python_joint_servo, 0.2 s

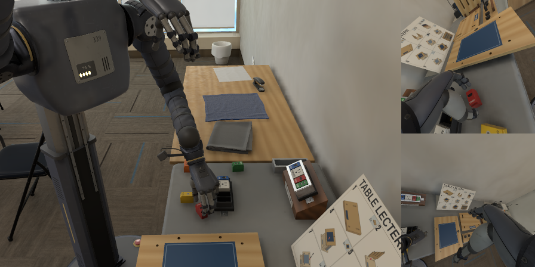R joints 128 12 -84 115 -87 96 -76, 370 47 1311, 0 0 -100, 100 0 0, 96, tips 15 -12 123, 21 106 124, 4 106 125, -13 107 122, -28 104 102. L joints -12 31 -33 112 7 -49 20, 359 141 781, 0 0 -100, -91 41 0, 56, tips 15 -11 124, 24 -82 125, 6 -82 126, -10 -40 66, -21 -39 60. Torso joints 810. Base. Camera 869 -493 1517, -54 68 -50, 79 61 -2
right.servo_j([2.229, 0.205, -1.458, 2.010, -1.510, 1.670, -1.332])
right.gripper.move(0.096)
right.move_thumb(0.015, -0.012, 0.123)
right.move_index(0.021, 0.106, 0.124)
right.move_middle(0.004, 0.106, 0.125)
right.move_ring(-0.013, 0.107, 0.122)
right.move_little(-0.028, 0.104, 0.102)
left.servo_j([-0.204, 0.549, -0.581, 1.958, 0.114, -0.848, 0.349])
left.gripper.move(0.056)
left.move_thumb(0.015, -0.011, 0.124)
left.move_index(0.024, -0.082, 0.125)
left.move_middle(0.006, -0.082, 0.126)
left.move_ring(-0.010, -0.040, 0.066)
left.move_little(-0.021, -0.039, 0.060)
torso.move(0.810)
base.move(0.000, 0.000, 0.000)

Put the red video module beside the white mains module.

left.servo_j([-0.204, 0.538, -0.585, 1.923, 0.105, -0.818, 0.347])
left.gripper.move(0.038)
left.move_thumb(0.015, -0.023, 0.124)
left.move_index(0.024, -0.070, 0.125)
left.move_middle(0.006, -0.070, 0.126)
left.move_ring(-0.010, -0.040, 0.065)
